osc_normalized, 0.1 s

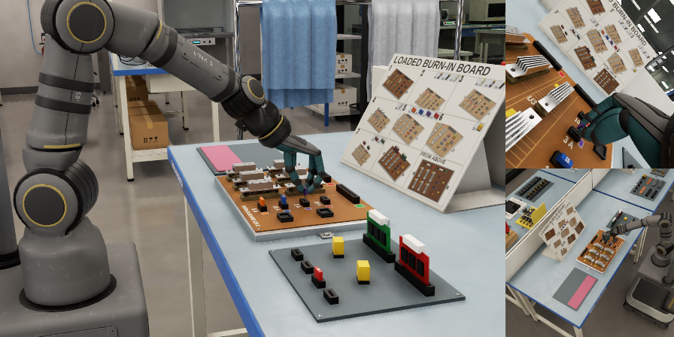R 497 109 853, 7 0 -100, 100 -1 7, 1, tips 13 32 104, 18 45 105, 3 46 105. Base. Camera 143 -912 1185, 23 94 -26, 97 -25 -3

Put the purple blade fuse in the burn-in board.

[0.000, -0.001, -0.017, 0.000, 0.000, -0.021, 1.00, 0.000, 0.000, 0.000, 0.000, 0.000, 0.000, 0.000, 0.000, 0.000, 0.000, 0.000, 0.000]
